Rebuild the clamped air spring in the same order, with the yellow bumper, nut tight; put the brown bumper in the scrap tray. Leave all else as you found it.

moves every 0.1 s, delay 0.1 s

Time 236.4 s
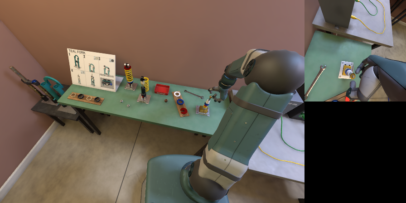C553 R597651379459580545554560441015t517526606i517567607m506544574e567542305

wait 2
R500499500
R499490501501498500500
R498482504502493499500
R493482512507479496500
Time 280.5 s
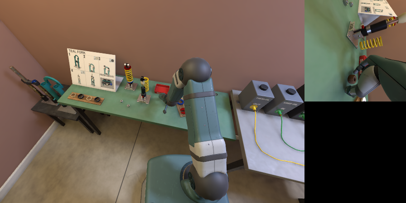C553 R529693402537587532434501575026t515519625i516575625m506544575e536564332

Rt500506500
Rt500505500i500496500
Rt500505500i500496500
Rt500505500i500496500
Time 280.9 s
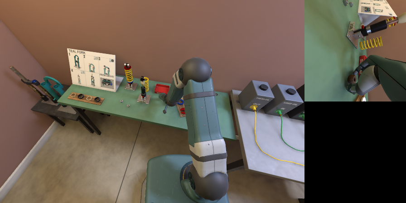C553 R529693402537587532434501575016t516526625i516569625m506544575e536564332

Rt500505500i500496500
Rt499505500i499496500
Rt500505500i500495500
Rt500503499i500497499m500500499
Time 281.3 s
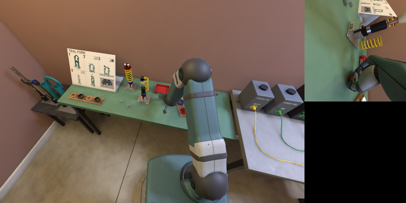C553 R529693402537587532434501575010t515530625i515566626m506544575e536564332

Rt501507498i501493498m500500497
Rt501511496i502490497
Rm500500497
Rt500511497i501489497m500500497
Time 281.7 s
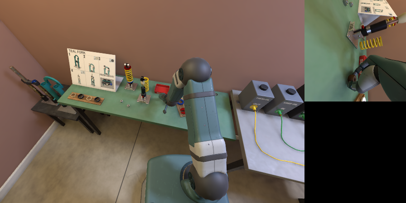C553 R529693402537587532434501575008t516532624i516566625m506544572e536564332

Rm500500497
Rt501510497m500500497
hold
Rm500500497
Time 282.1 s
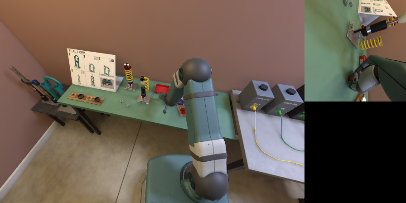C553 R529693402537587532434501575008t515532624i515566625m507544568e536564332

R500498500
R500490500m500500497
R499481503
R496474514m500501497
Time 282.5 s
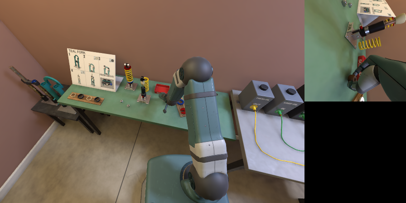C553 R529689402537587532434500575008t516532624i515566625m507544565e536561330

R492472527
R489474537500499500500
R487479542500499500500
R488489544
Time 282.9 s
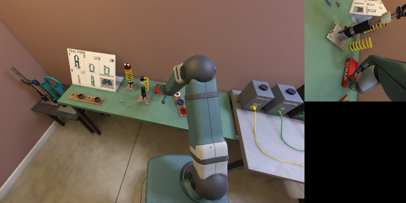C553 R525678417537587532433501575009t516532624i515566625m507545563e535560329

R491499542
R494505532
R496507521
R498505510
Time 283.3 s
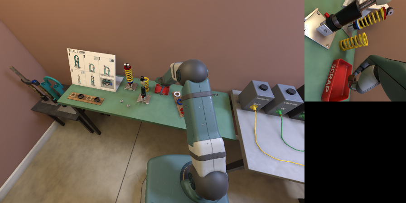C553 R522679431537587532433501575009t516532624i515566625m507545563e534568334

hold
hold
R500499500t500510497
hold
hold
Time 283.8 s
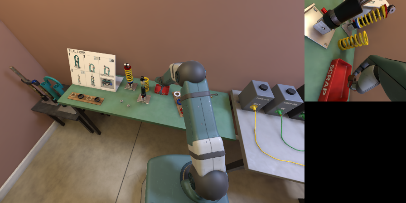C553 R522680432537587532433500575009t515532624i515566625m507545563e534569335

hold
R502508501
R504516502
R504522502
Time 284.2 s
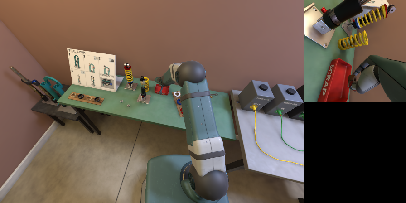C553 R523682432537587532434500575009t515532624i515566625m507545563e534571336

R503524502
R501521501
R500515500
R500507499
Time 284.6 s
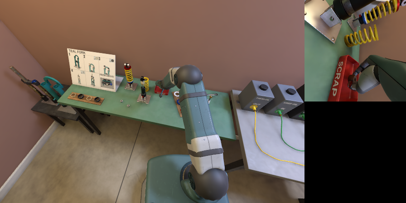C553 R524691433537587532434501575009t515532624i515566625m507545563e534577339

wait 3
Rt500505499i501494499
Rt500499500i500499500
Rt500498500i500502500
Rt500496500i500504500
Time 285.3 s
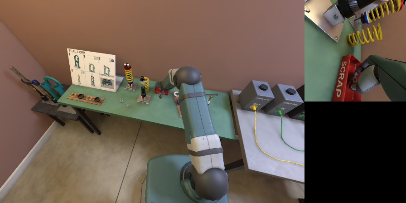C553 R524692433537587532434500575012t515530624i515567626m507545563e534578339

Rt500493500i500506500m500499503
Rm500499507
Ri500501500m500498507
Rm500499507
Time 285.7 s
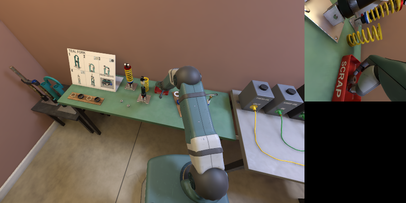C553 R524692433537587532434500575020t515523624i515572626m507543569e534578339

Rm500500505
Rm500500502
R500495500m499501502
R500486500
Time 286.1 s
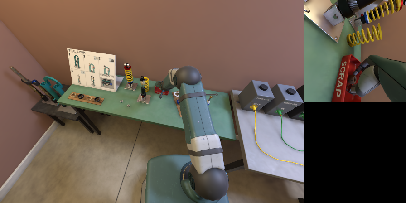C553 R524692433537587532434500575020t515523624i515571626m506543573e534577339

R500476500
R499469499m500500501
R496463496
R492458493500499500500
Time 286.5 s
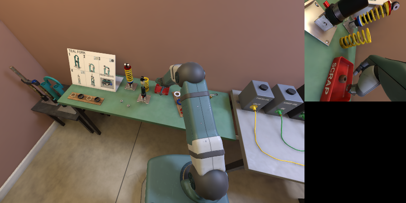C553 R523679432537587533433500575020t515523624i515571626m506543574e534568334

R490456491500498500500
R489458490500498500500
R490464491499498500500
R493473494
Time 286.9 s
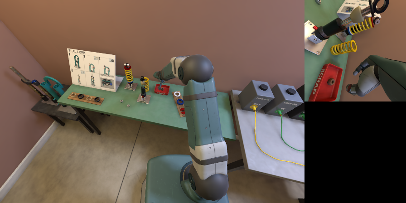C553 R518661428536587534431500573020t515523624i515571626m506543574e534557326

R496485496
R499494499
R500499500500500500500
hold
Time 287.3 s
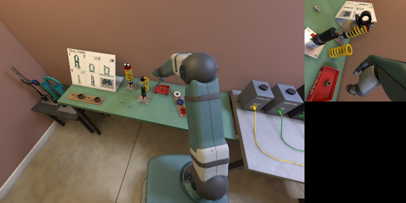C553 R517657427536587533431500572020t515523624i515571626m506543574e534554323

hold
hold
hold
hold
